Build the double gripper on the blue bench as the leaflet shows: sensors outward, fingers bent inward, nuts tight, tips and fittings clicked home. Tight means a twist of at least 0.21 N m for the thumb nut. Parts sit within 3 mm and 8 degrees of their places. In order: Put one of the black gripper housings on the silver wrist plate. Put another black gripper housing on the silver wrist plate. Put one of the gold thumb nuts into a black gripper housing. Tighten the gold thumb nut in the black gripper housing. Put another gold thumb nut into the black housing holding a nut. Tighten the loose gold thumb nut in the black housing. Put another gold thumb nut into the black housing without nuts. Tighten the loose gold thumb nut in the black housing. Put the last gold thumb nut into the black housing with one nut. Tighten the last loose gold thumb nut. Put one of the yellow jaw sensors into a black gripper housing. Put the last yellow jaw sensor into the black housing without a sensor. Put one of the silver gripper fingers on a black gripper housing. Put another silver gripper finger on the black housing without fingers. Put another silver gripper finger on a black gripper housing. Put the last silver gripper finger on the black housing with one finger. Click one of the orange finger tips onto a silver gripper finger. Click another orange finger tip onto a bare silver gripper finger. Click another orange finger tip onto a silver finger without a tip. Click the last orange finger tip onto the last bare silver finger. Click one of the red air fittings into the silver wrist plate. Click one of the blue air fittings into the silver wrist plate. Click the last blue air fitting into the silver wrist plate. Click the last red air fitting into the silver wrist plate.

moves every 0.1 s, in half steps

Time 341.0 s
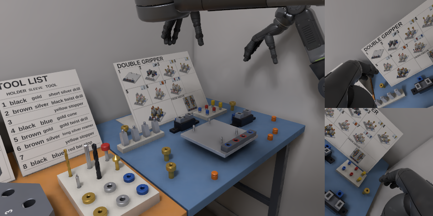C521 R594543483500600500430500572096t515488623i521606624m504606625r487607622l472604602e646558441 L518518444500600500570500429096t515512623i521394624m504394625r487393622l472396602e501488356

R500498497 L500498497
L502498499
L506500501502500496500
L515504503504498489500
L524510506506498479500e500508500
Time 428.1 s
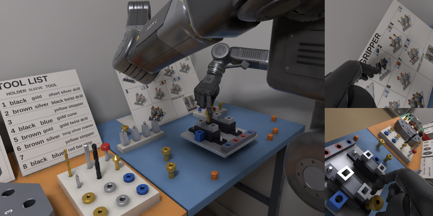C521 R540584454499600499435499424011t500528624i530564625m506545570r490542562l478540556e620538437 L485544481500600500504500400096t515512623i521394624m504394625r487393622l472396602e487520383

Rt511516498i493484496
Rt513516497i492483494
Rt515510498i493487495
hold
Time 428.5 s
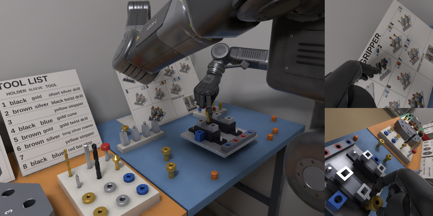C521 R540584454499600499435499424000t502536624i529558625m506545570r490542562l478540556e620538437 L485544481500600500504500400096t515512623i521394624m504394625r487393622l472396602e487521383

Rt515509498i493487495
Rt515511497i493487494
Rt515513496i493486494
Rt515514495i494485493
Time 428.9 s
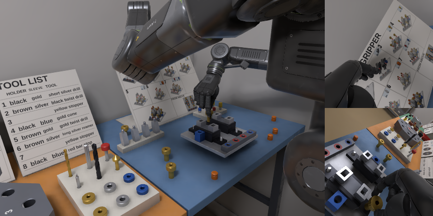C521 R540584454499600499435499424006t505532624i525561626m506545570r490542562l478540556e620538437 L484544481500600500504500400096t515512623i521394624m504394625r487393622l472396602e487521383

Rt514516494i495484493
hold
Rt511519494i498483494
Rt504498500i497502500
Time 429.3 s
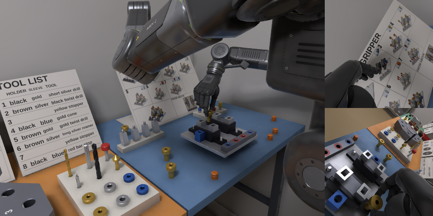C521 R540584454499600499435499424012t513528624i516564625m506545570r490542562l478540556e620538437 L485544481500600500504500400096t515512623i521394624m504394625r487393622l472396602e487521383

Rt503495500i499505500
Rt501495500i501504500
Rt495498500i506502500
Rt488502500i512498500
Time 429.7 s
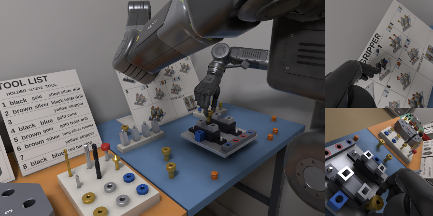C521 R541584454499600499435499424019t514523624i517569625m506545570r490542562l478540556e620538437 L485544481500600500504500400096t515512623i521394624m504394625r487393622l472396602e487521383

Rt484506500i514494500
Rt488508500i510492500
Rt498510500i503491499
Rt508514498i495486496
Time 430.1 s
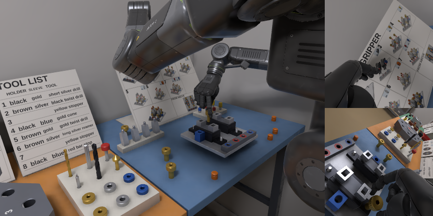C521 R540584454499600499435499424007t499531625i531562626m506545570r490542562l478540556e620538437 L485544481500600500504500400096t515512623i521394624m504394625r487393622l472396602e487520383

Rt513517497i491483494
Rt515511498i493487495
R503498497
Rt515511498i494487495
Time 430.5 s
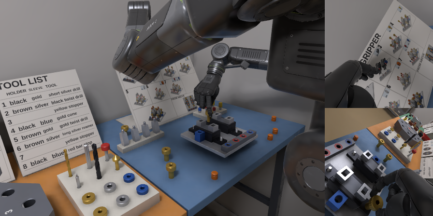C521 R540584454499600499435499424003t502534624i528559625m506545570r490542562l478540556e620538437 L485544481500600500504500400096t515512623i521394624m504394625r487393622l472396602e487521383

Rt515512496i493487494
Rt515513496i492486494
Rt515515495
Rt515517495i495485494
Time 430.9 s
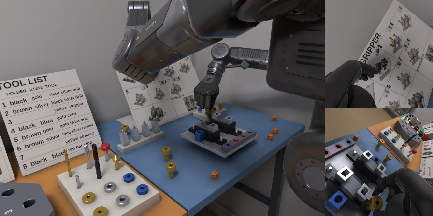C521 R540584454499600499435499424010t507529624i522562625m506545570r490542562l478540556e620538437 L485544481500600500504500400096t515512623i521394624m504394625r487393622l472396602e486521383

Rt514518494i497484494
Ri497483494
Rt505499500i496501500
Rt503497500i498504500
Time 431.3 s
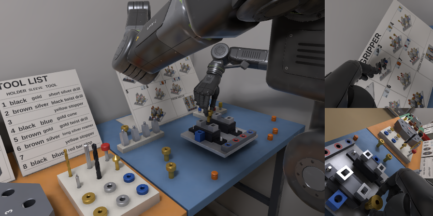C521 R540584454499600499435499424013t514527625i515565625m506545570r490542562l478540556e620538437 L484544481500600500504500400096t515512623i521394624m504394625r487393622l472396602e487521383

Rt501496500i500505500
Rt498497499i504503499
Rt491500500i510500500
Rt486505500i514496500
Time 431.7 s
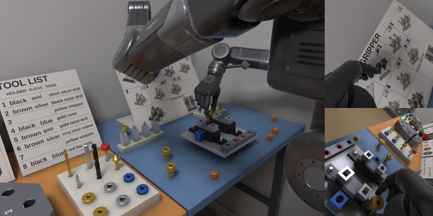C521 R541584454499600499435499424018t511524624i520569625m506545570r490542562l478540556e620538437 L485544481500600500504500400096t515512623i521394624m504394625r487393622l472396602e487521383

Rt486508500i513493500
Rt493509499i506492499
Rt504512499i498488498
Rt512516498i492483495
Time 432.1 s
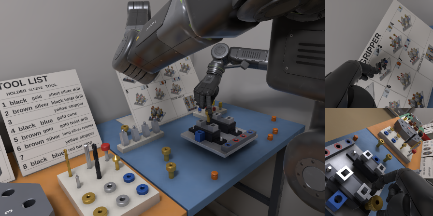C521 R540584454499600499435499424004t500533624i531560625m506545570r490542562l478540556e620538437 L484544481500600500504500400096t515512623i521394624m504394625r487393622l472396602e487520383

Rt513516497i491483494
Rt515510499i493487496
Rt515510498i493487495
Rt516511497
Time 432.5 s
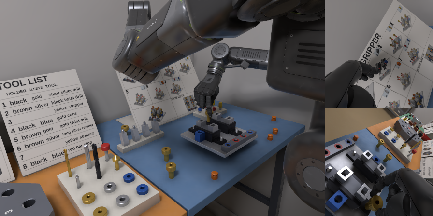C521 R540584454499600499435499424004t502533624i527560626m506545570r490542562l478540556e620538437 L485544481500600500504500400096t515512623i521394624m504394625r487393622l472396602e487521383

Rt516513496i493486493
Rt516515495
Ri494485493
Rt513518494
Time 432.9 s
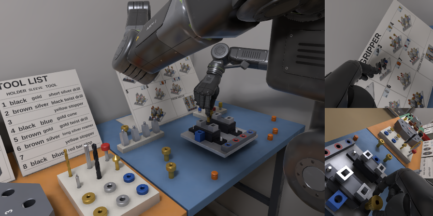C521 R540584454499600499435499424010t508529624i521563625m506545570r490542562l478540556e620538437 L484544481500600500504500400096t515512623i521394624m504394625r487393622l472396602e487521383

Rt512518494i497483494
hold
Rt504497500i498502500
Rt502495500i499505500
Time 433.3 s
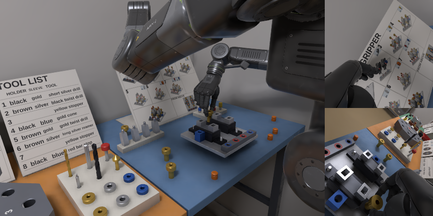C521 R540584454499600500435499424013t514527624i516565625m506545570r490542562l478540556e620538437 L484544481500600500504500400096t515512623i521394624m504394625r487393622l472396602e486521383

Rt500496500i501505500
Rt493498500i506502500
Rt487503500i512497500
Rt485507500i514493500
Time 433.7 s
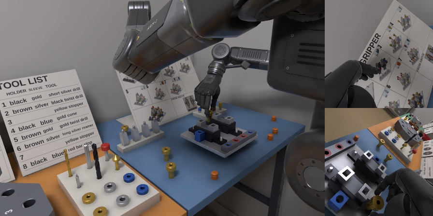C521 R541584454499600499435499424018t508524624i522569625m506545570r490542562l478540556e620538437 L485544481500600500504500400096t515512623i521394624m504394625r487393622l472396602e487521383

R499498498t490508500i509492500
Rt500511499i501490498
Rt509515498i494485496
Rt513517497i491483494
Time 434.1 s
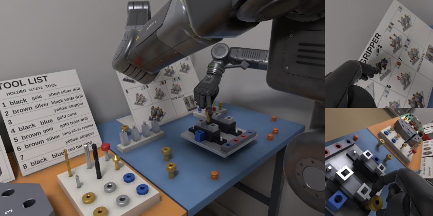C521 R540584454499600499435499424003t501534624i530559625m506545570r490542562l478540556e620538437 L484544481500600500504500400096t515512623i521394624m504394625r487393622l472396602e487520383

Rt515510499i493487496
Rt515510498
Rt516511498i494487495
Rt515513496i493486494
